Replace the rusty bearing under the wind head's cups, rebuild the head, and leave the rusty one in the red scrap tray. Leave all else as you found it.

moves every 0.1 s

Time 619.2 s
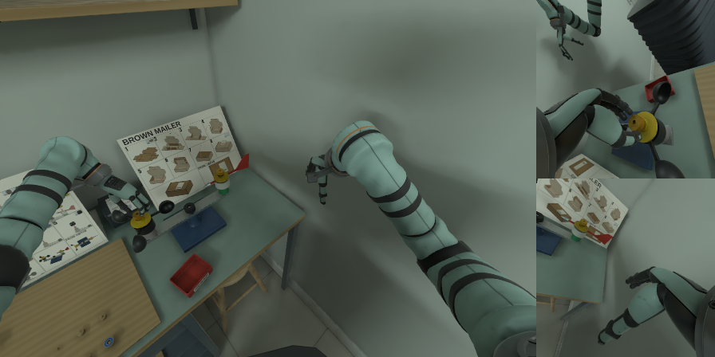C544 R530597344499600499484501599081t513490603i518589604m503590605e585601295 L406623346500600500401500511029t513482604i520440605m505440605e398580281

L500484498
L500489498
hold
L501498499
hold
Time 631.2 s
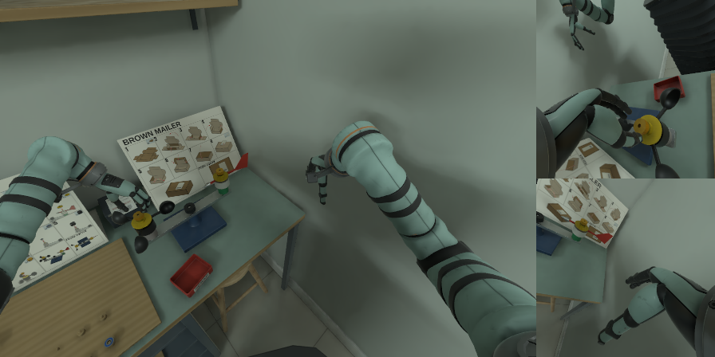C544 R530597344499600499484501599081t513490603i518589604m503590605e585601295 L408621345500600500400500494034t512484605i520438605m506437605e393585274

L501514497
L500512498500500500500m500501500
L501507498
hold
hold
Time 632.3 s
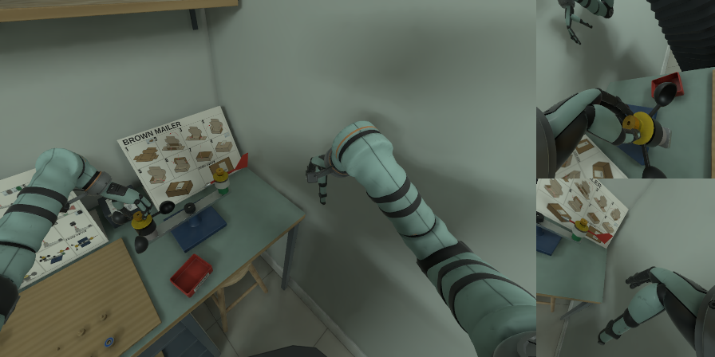C544 R530597344499600499484501599081t513490603i518589604m503590605e585601295 L408627344500600500401500489022t512479605i520445605m506445606e394588273

L501498499500485500500t500497499i501500500m500502499
L500499498500474500500t501489498i500501499m500503498e493517480
L500498498500464500500t502483496i499503498m500506498
L500498498500460500500i499505498
L501498498501459500500t503485496i499506498m499508497
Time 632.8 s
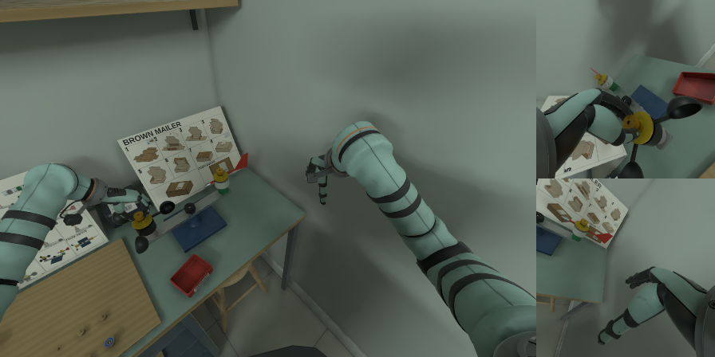C544 R530597344499600499484501599081t513490603i518589604m503590605e585601295 L408627344499600499424499435019t512476604i520444605m506444605e389596262

L501498499501459500500t503485496i499508498m499509497
L501498499501459500500t503484495e499514482
L501499499501459500500t502484495
L501499499500459500500
L501498499500459500500e512511500
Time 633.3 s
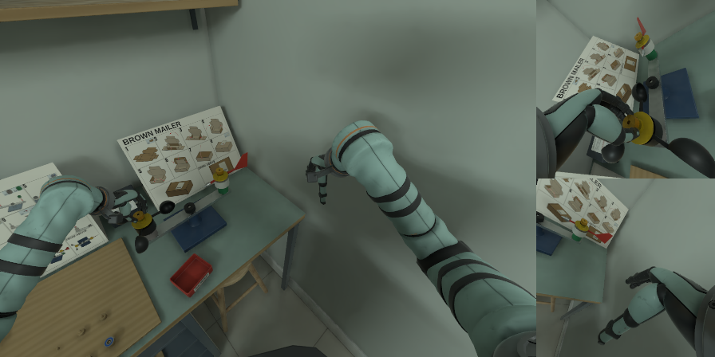C544 R530597344499600499484501599081t513490603i518589604m503590605e585601296 L408626344500600499484499401018t513476604i520445605m505445605e388602253

L501498499500459500500
L501498499500458500500
L501499499500458501500
L501498500500459501500
L501498500500459501500
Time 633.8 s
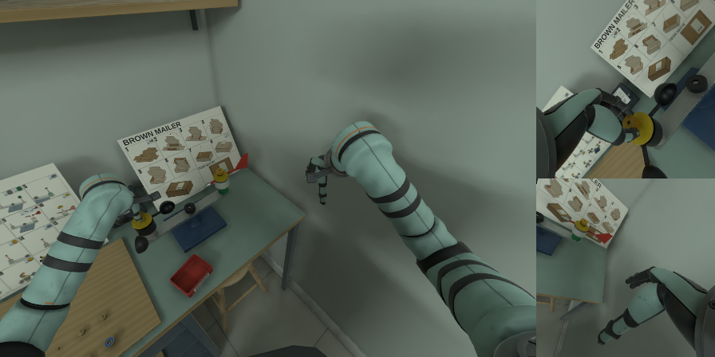C544 R530598344499600499484501599081t513490603i518589604m503590605e585601295 L408627344501600500559500419018t513476604i520445605m505445605e401609258

L501498499499458501500
L502498499499458501500
L502499499499459501500
L501498499499459501500
L501498499499459501500
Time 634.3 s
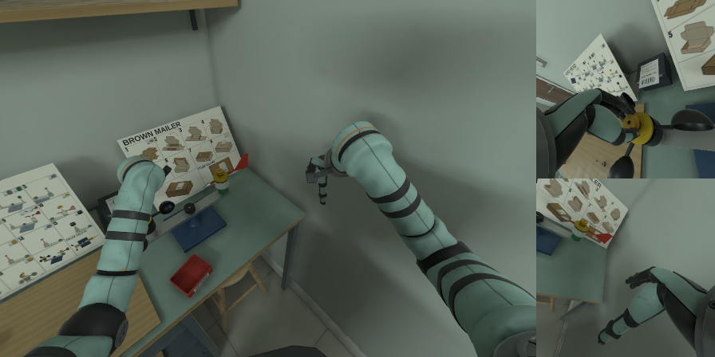C544 R530598344499600499484501599081t513490603i518589604m503590605e584601295 L408627344501600501600499492018t513476604i520445605m505445605e426611270

L501498499498460501500e536477529
L502498499498468501500
L502498499499478501500e511481517
L502498498499488501500
hold
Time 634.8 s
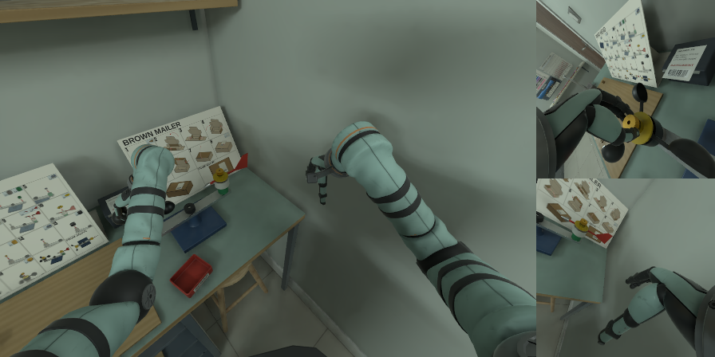C544 R530598344499600499484500599081t513490603i518589604m503590605e585601295 L408627344500600500593500536018t512476604i520445605m505445605e438602280

hold
hold
Lt501492498i499504499m500504499
L500498499500502500500t500501500i500501500m500501500
L500498499500509499500i500499500m500499500
L500499499500518499500t500501500i500498500m500499500
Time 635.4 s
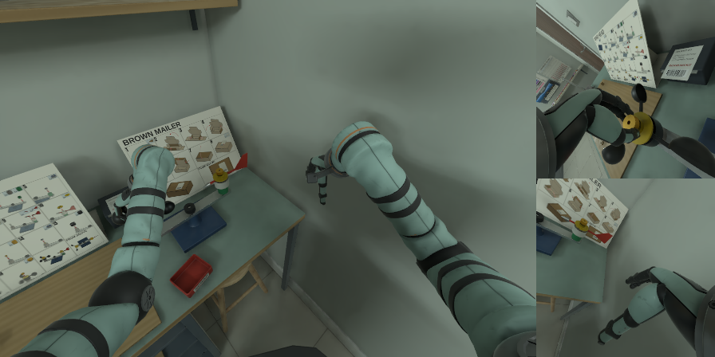C544 R530598344499600499484501599081t513490603i518589604m503590605e585601295 L408626344500600499595500531021t513477604i521444605m505444606e437603279

L499498499501532500500t500502500i500498500m500498500
L499498499501545500500t500503500i500498500m500497500
L500499498500551500500t500503500i500498500m500497499
L500500498499551499500
L499499498499551499500t500502500e438495471
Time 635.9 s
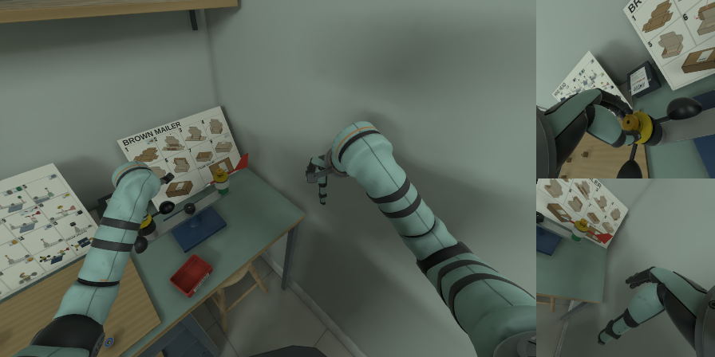C544 R530598344499600499484501599081t513490603i518589604m503590605e585601295 L408627344499600500588501453028t512480604i521440605m505440605e415611265

L499498498500552499500
L499499498500552498500
L499498499500551498500
L499497499500551498500
L498497499500551498500
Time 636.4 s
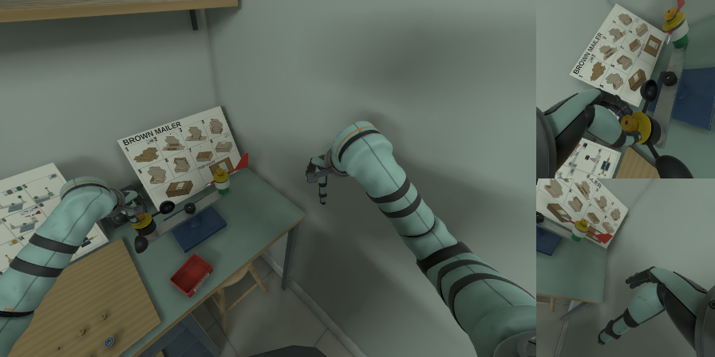C544 R530597344499600499484501599081t513490603i518589604m503590605e585601295 L409627344499600499511499401029t512481604i521440605m505439605e389603254

L498497500501551498500
L498497500501551498500e495487509
L499497501501550499500
L500497501500551499500
L500497500500551499500
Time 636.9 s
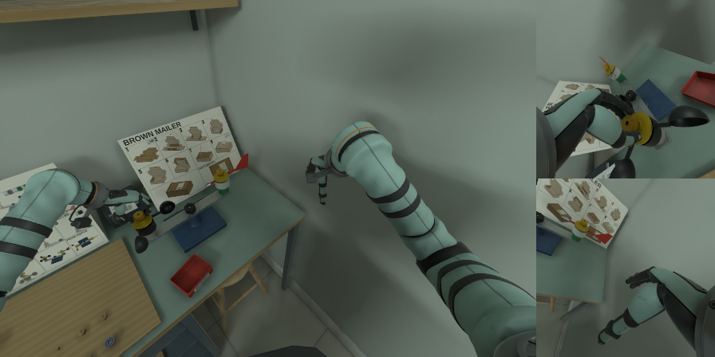C544 R530598344499600499484500599081t513490603i518589604m503590605e585601295 L408627344499600499424499435029t512481604i521440605m505439605e386594260

L500497500500549499500
L500497500500540499500
L501497499500529500500
L501497499500516501500
hold
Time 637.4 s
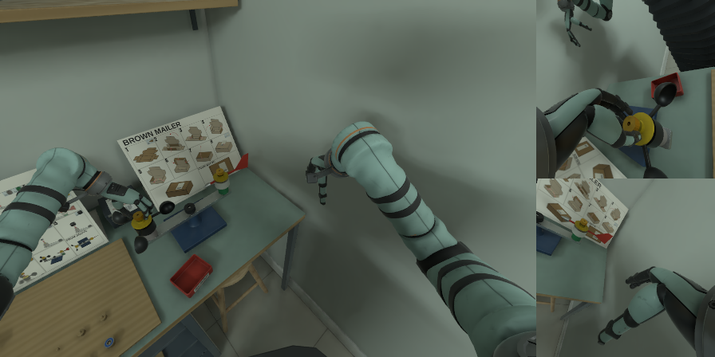C544 R530598344499600499484501599081t513490603i518589604m503590605e585601295 L408627344501600500400501492029t512481604i521440605m505439605e393586274

hold
hold
L500498499500499500500t500497500i499503500m500503500
L500498499500498500500t500495500i499505500m500505500
L500498499500498500500t500495500i500505500
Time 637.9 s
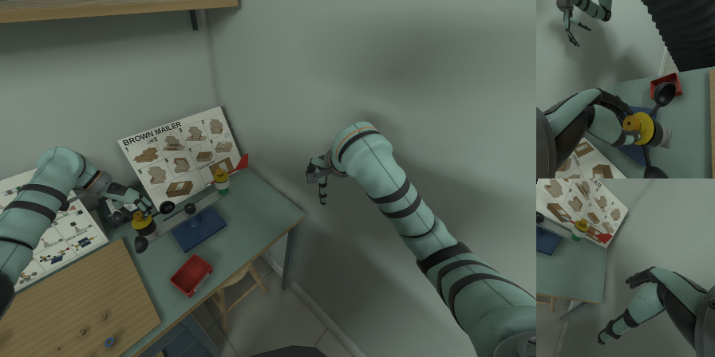C544 R530598344499600499484501599081t513490603i518589604m503590605e585601295 L408627344500600500400500493025t512479604i520442605m505442605e393585274

L500498499500497500500t500498500i500505500m500505500
L500499499500492500500t500501500i500501500m500505500
L500499498500485500500t500497499i500502499m500501499
L500499498500474500500t501489497i499504498m500502498e490516479
L500499498500465500500t502483495i499507498m500505497
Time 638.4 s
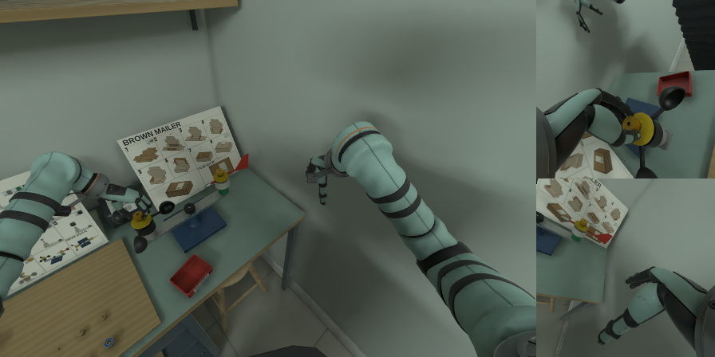C544 R530598344499600499484501599081t513490603i518589604m503590605e585601295 L407627344500600499405500469020t512478604i520446605m505444605e390589268

L500498498501461500500t502483495i499507498m500507497
L500498498501460500500m500507498
L501498498500460500500t503486496i499508498e493512477
L501498499500460500500
L501498499501460500500m500508497
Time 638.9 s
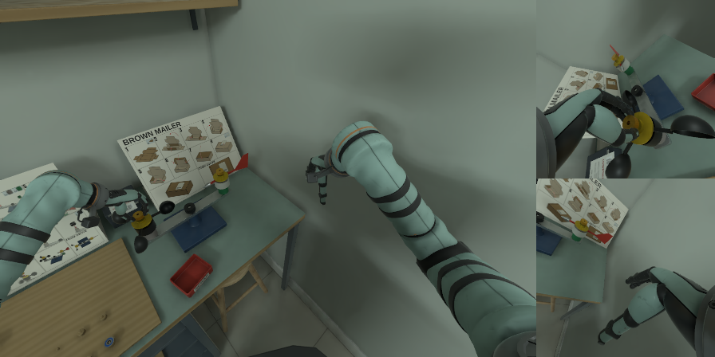C544 R530597344499600499484501599081t513490603i518589604m503590605e585601295 L408626344500600499452499412018t512476604i521446605m505444605e384596254

L501498498501460500500e503510492
L501498498500459500500
L501498499500459500500
L501498499500460500500
L501498499500460501500e524514515
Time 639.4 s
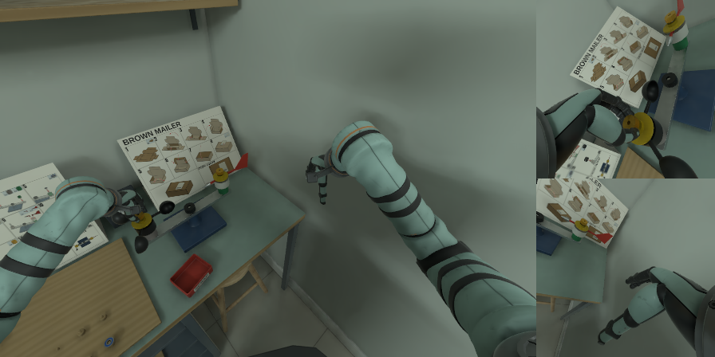C544 R530597344499600499484501599081t513490603i518589604m503590605e585601295 L408626344501600500526500404018t513476604i521446605m506445605e388602254

L501498499500460501500
L501498499500459501500
L501498499499459501500
L501498499499461501500
L501498499499469501500
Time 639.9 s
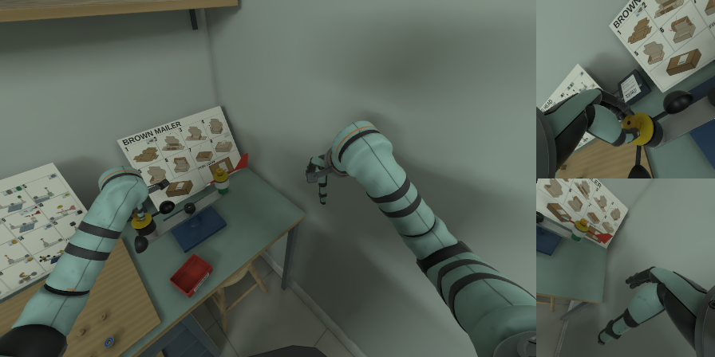C544 R530597344499600499484501599081t513490603i518589604m503590605e585601295 L408626344501600501586500448018t513476604i521446605m506445605e408609264

L501498498499478501500
L501499498499488501500
L501499498
hold
hold
